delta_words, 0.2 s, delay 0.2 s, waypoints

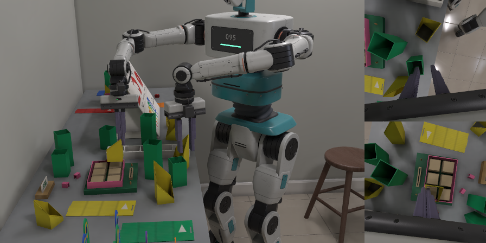R -226 593 1454, 2 97 -25, -100 0 -7, 0. L 1 590 1384, 1 100 0, 93 -1 36, 31. Base. Camera 719, -1 34 94, 100 2 0

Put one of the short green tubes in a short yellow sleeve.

R up 1 tipaway 0 close 1 L left 9 down 1 away 1 cw 1 close 11 B500500500
